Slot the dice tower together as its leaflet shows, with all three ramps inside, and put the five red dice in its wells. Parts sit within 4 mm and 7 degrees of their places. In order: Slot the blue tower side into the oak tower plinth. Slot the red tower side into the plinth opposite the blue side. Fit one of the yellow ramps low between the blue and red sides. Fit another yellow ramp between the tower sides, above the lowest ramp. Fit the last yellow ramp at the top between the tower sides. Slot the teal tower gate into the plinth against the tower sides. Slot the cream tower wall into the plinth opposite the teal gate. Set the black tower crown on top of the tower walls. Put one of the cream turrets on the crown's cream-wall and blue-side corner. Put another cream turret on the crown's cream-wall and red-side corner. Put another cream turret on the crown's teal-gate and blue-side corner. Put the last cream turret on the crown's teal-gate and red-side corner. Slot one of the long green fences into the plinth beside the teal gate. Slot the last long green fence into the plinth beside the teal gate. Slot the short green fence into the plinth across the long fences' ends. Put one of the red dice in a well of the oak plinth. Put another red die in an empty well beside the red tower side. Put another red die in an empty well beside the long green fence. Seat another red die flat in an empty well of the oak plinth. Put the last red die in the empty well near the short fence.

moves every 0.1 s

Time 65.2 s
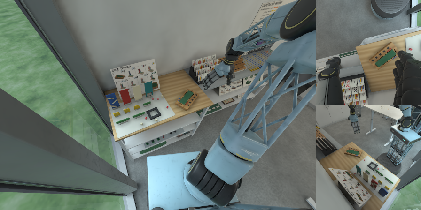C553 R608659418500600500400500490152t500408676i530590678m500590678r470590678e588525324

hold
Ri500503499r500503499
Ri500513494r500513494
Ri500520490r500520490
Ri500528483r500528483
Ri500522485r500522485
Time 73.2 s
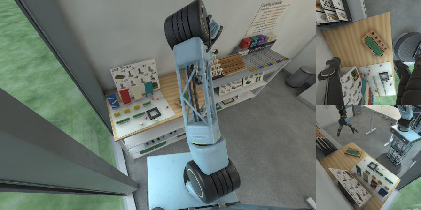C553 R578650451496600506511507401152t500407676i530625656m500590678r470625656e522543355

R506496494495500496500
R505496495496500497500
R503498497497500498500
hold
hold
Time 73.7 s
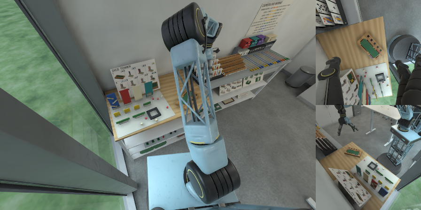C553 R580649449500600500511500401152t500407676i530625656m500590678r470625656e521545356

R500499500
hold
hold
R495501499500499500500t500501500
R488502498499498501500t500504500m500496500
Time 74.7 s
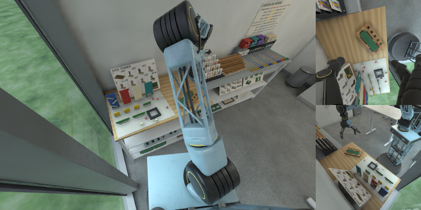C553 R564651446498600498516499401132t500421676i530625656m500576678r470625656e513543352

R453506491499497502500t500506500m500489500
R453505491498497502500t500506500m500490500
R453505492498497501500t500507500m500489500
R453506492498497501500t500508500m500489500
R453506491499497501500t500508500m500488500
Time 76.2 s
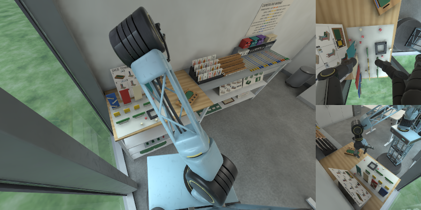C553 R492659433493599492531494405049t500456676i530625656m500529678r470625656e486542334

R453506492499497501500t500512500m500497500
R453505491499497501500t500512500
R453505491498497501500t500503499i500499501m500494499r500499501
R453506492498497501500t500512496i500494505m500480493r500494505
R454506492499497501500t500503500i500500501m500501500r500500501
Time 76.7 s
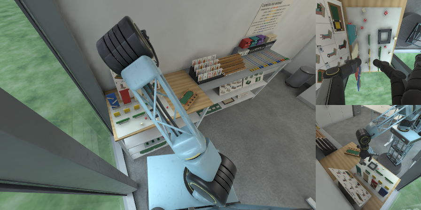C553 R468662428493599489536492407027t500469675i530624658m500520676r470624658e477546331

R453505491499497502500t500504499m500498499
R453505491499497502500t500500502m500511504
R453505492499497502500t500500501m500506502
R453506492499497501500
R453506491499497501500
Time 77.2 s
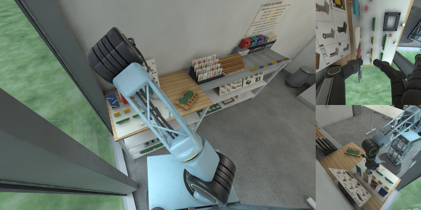C553 R444665424492599486541491409029t500472676i530624657m500525678r470624657e470552329

R453506491499497501500
R453505492499498501500
R453505492
R453505491
R455506491
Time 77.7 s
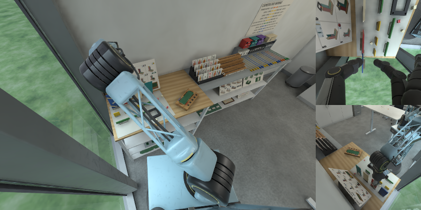C553 R420668420492598485544490411030t500472676i530624657m500525678r470624657e461560327

R459505492500500501500
R466504494
R473503495
R482502497
R490501498
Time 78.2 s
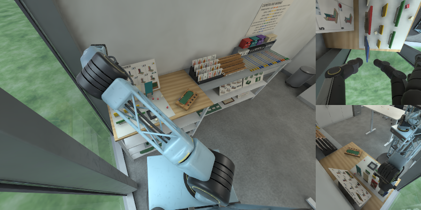C553 R404670417492598485544490411030t500472676i530624657m500525678r470624657e456567327

R496501499
R498500499
R499500500
hold
hold
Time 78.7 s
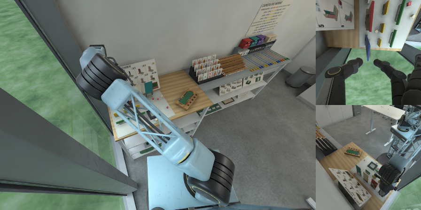C553 R403670417491598485544490411030t500472676i530624657m500525678r470624657e456568327

hold
hold
R502508499
R503516498500501500500
R503519497
R502515498
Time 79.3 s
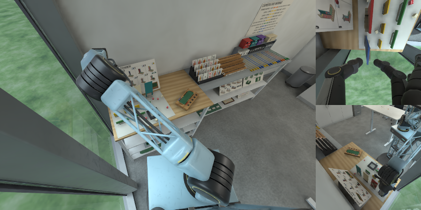C553 R404676416491598485543490410030t500472676i530624657m500525678r470624657e455569327

R502509499
R501504500
hold
hold
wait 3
R501505499t500503500m500497500
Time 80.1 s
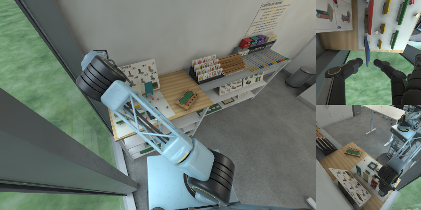C553 R404678416491598485543490410030t500472676i530624657m500525678r470624657e454570327

R501510499t500505500m500495500
R500515499m500495500
R500515500500501499500t500505500m500495500
R500512500t500505500m500495500
R500507500500500500500t500505500m500495500
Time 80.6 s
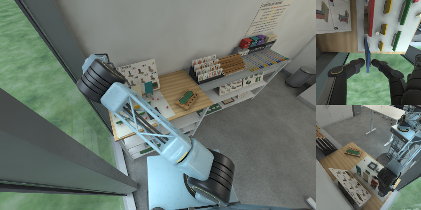C553 R404684416492598485542490410016t500479676i530624657m500518678r470624657e453573328

Rt500505500m500495500
Rt500505500m500495500
Rt500505500m500495500
Rt500505500m500495500
Rt500505500m500495500
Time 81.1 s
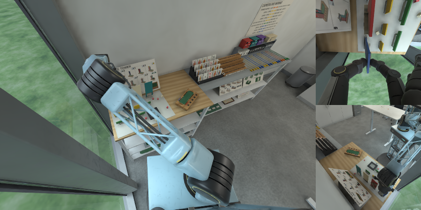C553 R404685415491598485543490410003t500485676i530624657m500512679r470624657e453573328

Rt500504498m500492497
Rt500515493i500495505m500475487r500495505
Rt500525486i500493506m500461475r500493506
Rt500528484i500493506m500458471r500493506
Rt500528484i500490508m500458471r500490508
R501498500i500494505m500458472r500494505
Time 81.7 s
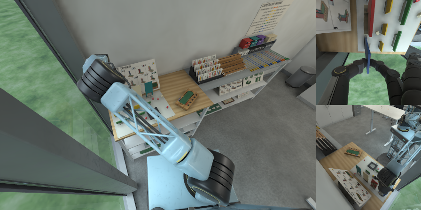C553 R404685415491598485543490410000t500487675i530614666m500509677r470614666e453573328

R500496500i500495503r500495503
R500489500i500497502r500497502
R500484500i500497502r500497502
R500481500i500495503r500495503
R500483499i500496502r500496502
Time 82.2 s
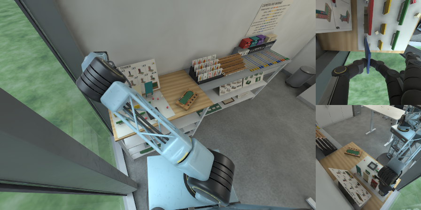C553 R404679416491598485543490410000t500488675i530607671m500510677r470607671e454570327

R500488500
R501494500i500497502r500497502
Ri500495502r500495502
hold
hold
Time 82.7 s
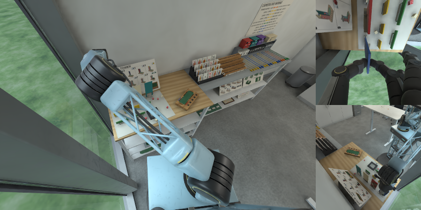C553 R404676415491598485543490410000t500488675i530600674m500510677r470600674e454569327

R508497499500499500500i500496502r500496502
R517494498500497500500
R530490497500496500500
R540488496500495500500
R551486497499495500500
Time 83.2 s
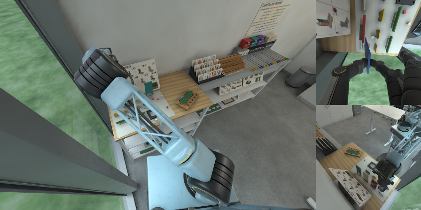C553 R414673414492598485547490413000t500488675i530596676m500510677r470596676e458562325

R559485498499494500500
R564486501500494499500
R565489502500494499500
R564492505499494499500
R564495509499494499500
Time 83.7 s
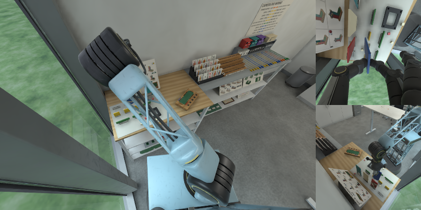C553 R445667415493598484556490418000t500488675i530596676m500510677r470596676e470548324

R565498514499494499500
R564500515500494499500
R563502517500494499500
R563504517500494499500
R563506518500495499500
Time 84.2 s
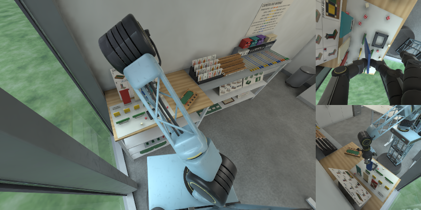C553 R477668422496598483565489424000t500488675i530596676m500510677r470596676e481545333

R563506517500495500500
R563506516500495500500
R563506516500495499500
R563506516500495499500
R563505515500495499500
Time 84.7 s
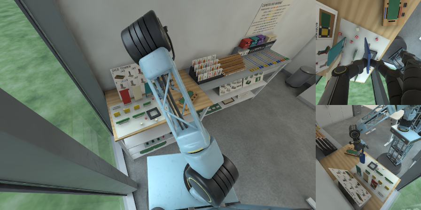C553 R509671431497598482571489431000t500488675i530596676m500510677r470596676e493546344

R564504514500495500500
R563504513500495500500
R560504512500496500500
R556504511500496499500e515511518
R547503508501496499500e509512515
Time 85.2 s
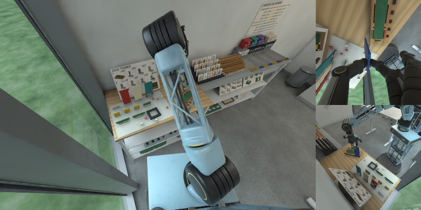C553 R539673437499598481577489437000t500488675i530596676m500510677r470596676e505550355

R537503506501496499500
R526502504500497500500
R517501502500498500500
R508501501
R502501500500499499500
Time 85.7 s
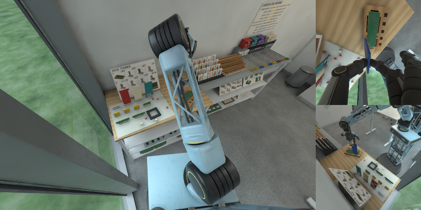C553 R552675439500598481580489440000t500488675i530596676m500510677r470596676e509552359

hold
hold
hold
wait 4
R500500499
R501502497500501500500
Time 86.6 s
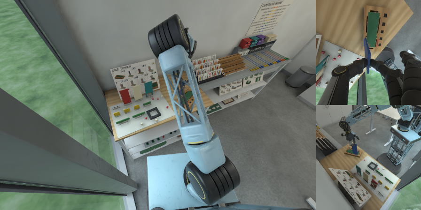C553 R552675439501598481580488441000t500488675i530596676m500510677r470596676e509553359

R501503496
R501504495
R501504496
R501505497500501500500
R501505498
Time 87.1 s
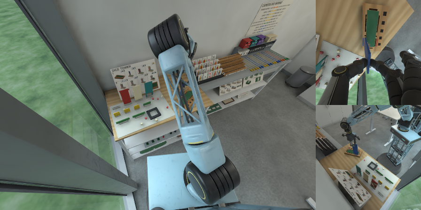C553 R553677437500598481579488440000t500488675i530596676m500510677r470596676e509553359

R500506499
R500506500
R500506500
R501506500
R500506499
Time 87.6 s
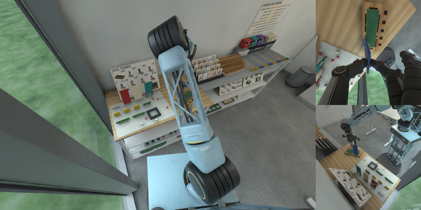C553 R553680437500598481579488440000t500488675i530596676m500510677r470596676e509554360

R500506499
R500505500
R500505500
R500505500
R499506499
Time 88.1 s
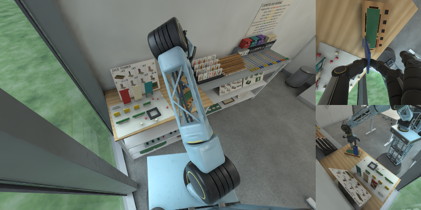C553 R553683437500598481579488440000t500488675i530596676m500510677r470596676e509555361

hold
hold
R500501500
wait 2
Rt500515493i500499500m500474487r500499500
Rt500501499i500499500m500497499r500499500
Rt500499500i500501500m500500501r500501500
Ri500501500m500501500r500501500
Rt500499500
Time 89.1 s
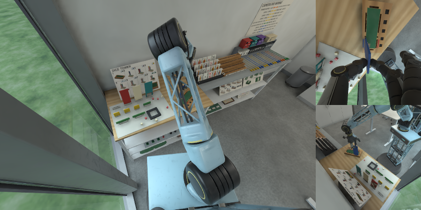C553 R552684437500598481579488440003t500486675i530596676m500512679r470596676e509556361

Rm500500499
Rt500496500m500503499
R500498500t500490500i500514492m500510499r500514492
R500491500t500486500i500517490m500513499r500517490
R498482499501500500500t500489501i500516490m500511501r500516490
R487474496502502499500t500494501i500515489m500506501r500515489
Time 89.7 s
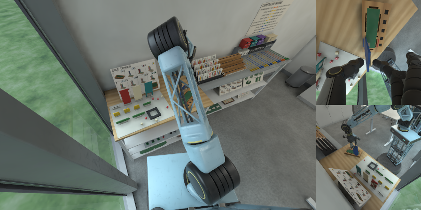C553 R552681436500598482579489439026t500474675i530611668m500524677r470611668e508554360

R472471493502505498500i500513490r500513490
R453473491502507498500
R442477491503508498500i500505496r500505496
R436481493503508498500i500502498r500502498
R433485494502508497500
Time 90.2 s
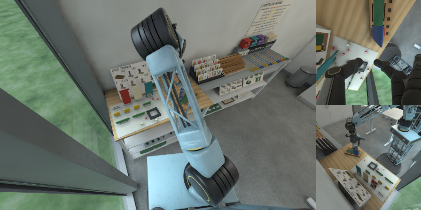C553 R530668433501599487571490430030t500472676i530624658m500526678r470624658e496545346

R432490497502507497500
R431494499502507498500
R432498500502507498500
R432502502502507498500
R432506502502507497500
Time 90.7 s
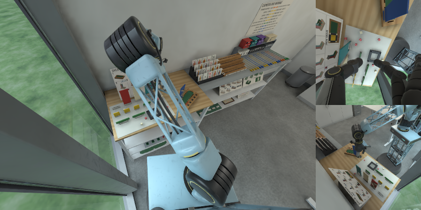C553 R495666432505599490560489421030t500472676i530624657m500526678r470624657e479548335

R432508501502507498500
R432510500502507498500
R432512500503507498500
R432513498503507497500
R433513495502507497500
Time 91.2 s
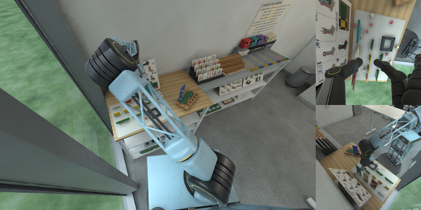C553 R461671433509599493549489414030t500472676i530624657m500526678r470624657e463560330

R436513493502507498500
R441512491502507498500
R450510490
R460508491
R473506494
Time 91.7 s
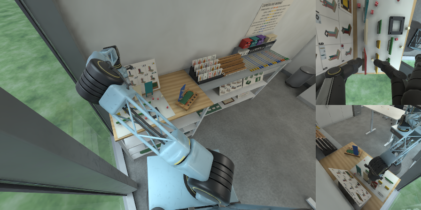C553 R433676428513599494541490409030t500472676i530624657m500526678r470624657e452572326

R483504495500500501500
R491502497
R497501498
hold
hold
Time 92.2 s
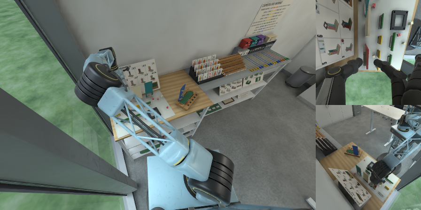C553 R428678427512599494541490409030t500472676i530624657m500526678r470624657e451574325

hold
R500500500
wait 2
R500505500t500504500m500496500
R501510500t500505500m500495500
R501515500t500505500m500495500
R500515500t500505500m500495500
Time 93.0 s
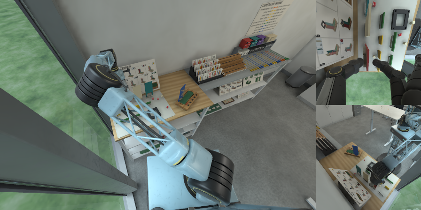C553 R428681427512599494541490409022t500476676i530624657m500521678r470624657e450575326

R500512500t500505500m500495500
R500507500t500505500m500495500
R501503500t500505500m500495500
Rt500505500m500495500
Rt500505500m500495500
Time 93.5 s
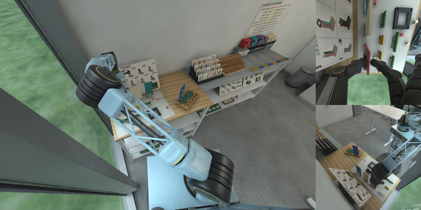C553 R428685427512599494541490409009t500482676i530624657m500514678r470624657e450577326

Rt500505500m500495500
Rt500505500m500495500
Rt500505498i500500501m500492497r500500501
Rt500515492i500495505m500475486r500495505
Rt500525486i500493506m500461475r500493506
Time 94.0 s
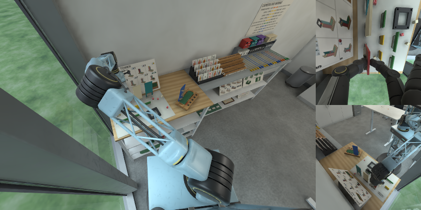C553 R428685427512599494541490409001t500487676i530624657m500510678r470624657e450577326

Rt500528484i500491508m500458471r500491508
R500499500t500528484i500491507r500491507
R500498500i500493505m500458472r500493505
R500495500i500494504r500494504
R501489500t500527485i500495504r500495504
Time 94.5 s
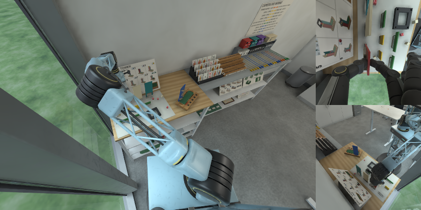C553 R428684427512599494541490409000t500488675i530611668m500510677r470611668e450577326

R501484500i500494503r500494503
R500482500
R500483500i500496502r500496502
R500488500i500494503r500494503
R500494500i500493504r500493504
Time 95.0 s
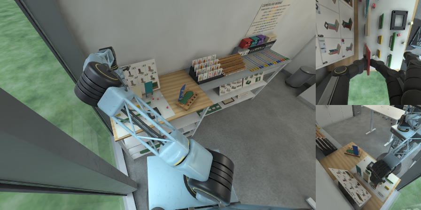C553 R428677427512599494541490409000t500488675i530603672m500510677r470603672e451573325

R500498500
hold
hold
hold
R508497498
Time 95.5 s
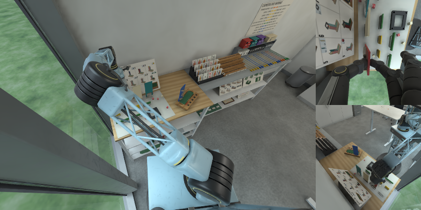C553 R428676427512599494541490409000t500488675i530597676m500510677r470597676e451573325

R517493495
R531488492
R541485490
R553484488
R560484486
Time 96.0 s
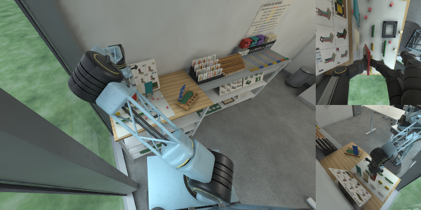C553 R448670422511599495541490409000t500488675i530597676m500510677r470597676e455562320

R564484485
R564485486
R565487487500499499500
R566489488500497499500
R566490489499495499500
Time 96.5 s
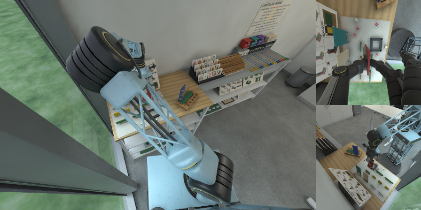C553 R480664416511599495544491410000t500488675i530597676m500510677r470597676e466546315

R566492490499493499500
R568494492499492499500
R568496494500492499500e518487505
R568499497500492499500e515493508
R566502499500492499500
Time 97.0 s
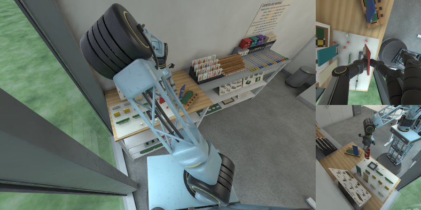C553 R513662412512599496556490417000t500488675i530597676m500510677r470597676e478537317

R567505502499492499500
R568507506500492499500
R566511510500491499500e522503529
R563515513500491499500e514513534
R559517518500491499500e515516537
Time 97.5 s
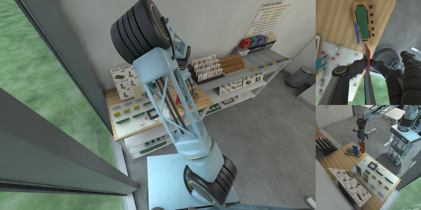C553 R546668417513599497567489427000t500488675i530597676m500510677r470597676e490537330

R553519521500491499500
R543518520500492499500
R533516518501493500500
R521511514501495500500
R513507509501496500500
